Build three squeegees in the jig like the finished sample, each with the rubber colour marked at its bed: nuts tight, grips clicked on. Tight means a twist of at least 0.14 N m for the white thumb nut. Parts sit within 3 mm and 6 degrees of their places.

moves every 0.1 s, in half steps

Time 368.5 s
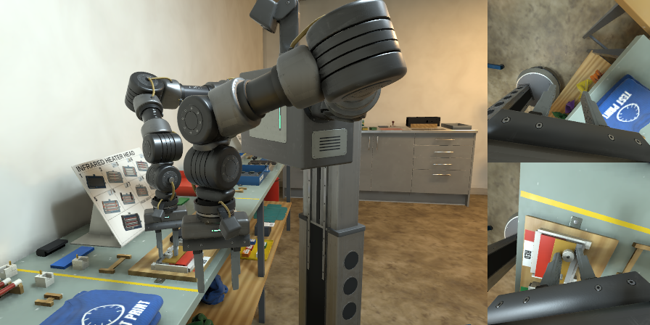C511 R449607462500600500407500463029e428497504 L491585383500600500401500486048e539490357

R500498500500390500500
R499500502500390500500e499506502
R500500500500390500500
R500500500500390500500e496508505
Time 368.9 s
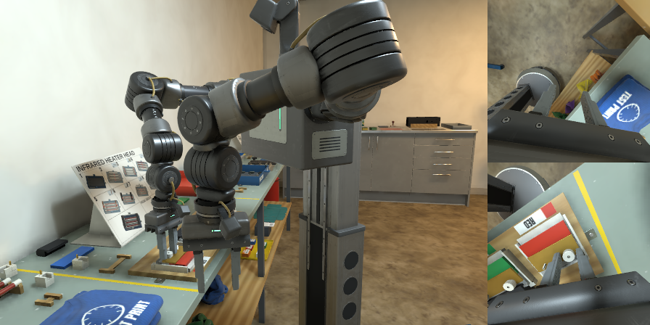C511 R449607462500600499460499408029e428497504 L491585383500600500401500486048e539491357

R500498500500388500500
R501500503502390501500
R499500502502394501479
R500500500500426500500
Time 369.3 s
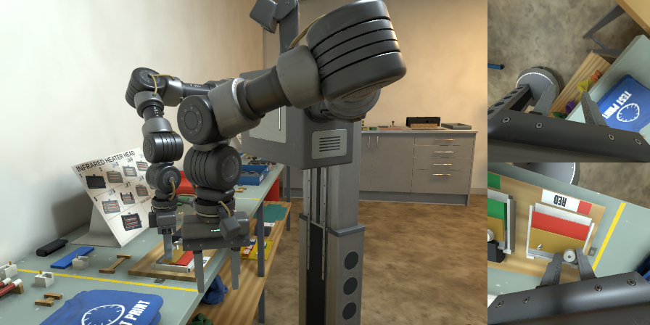C511 R449607462500600500533500406029e429495502 L491585383500600500401500486048e539490357

R500498500500462500500
R500498500500484500500
hold
hold
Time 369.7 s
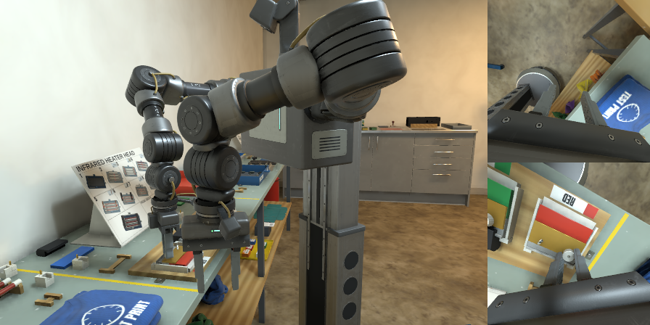C511 R449607462500600500544500410020e430493502 L491585383500600500401500486048e539490357

hold
hold
hold
R501500503500524500500
R501500503500552500500
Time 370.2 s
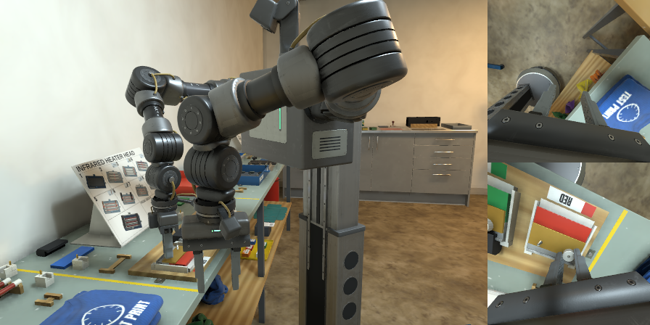C511 R449607462500600500534500406020e430494502 L491585383500600500401500486048e539490357

R501500503501580498500
R499500502501600498500
R499500502500612500500
R499500502500614500500
